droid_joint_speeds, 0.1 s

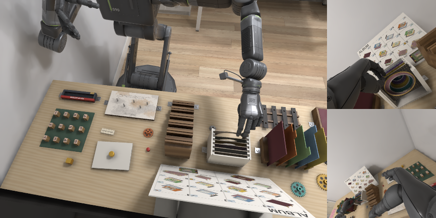R joints 79 4 -22 124 43 -111 119, 427 28 402, 21 92 -32, 93 -29 -22, 96, tips 15 -12 123, 21 106 124, 4 106 125, -13 107 122, -28 104 102. L joints -36 105 22 75 135 -9 -31, 579 611 131, 48 4 -87, -87 -7 -49, 1, tips 18 -51 119, 24 -67 126, 6 -66 127, -10 -40 66, -22 -39 60. Torso joints 246. Base. Camera 947 431 860, -47 -14 -87, -23 97 -3

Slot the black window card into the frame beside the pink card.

[0.00, 0.00, -0.01, -0.01, -0.01, 0.01, 0.00, 0.00, 0.000, 0.000, 0.000, 0.000, 0.000, 0.000, 0.000, 0.000, 0.000, 0.000, 0.000, 0.000, 0.000, 0.000, 0.000, 0.13, 0.06, -0.16, 0.00, 0.17, -0.01, -0.10, 0.84, -0.011, 0.124, 0.031, -0.010, -0.037, -0.010, 0.000, -0.037, -0.010, 0.000, 0.000, 0.000, 0.000, 0.000, 0.000, 0.001, 0.000, 0.000, 0.00]
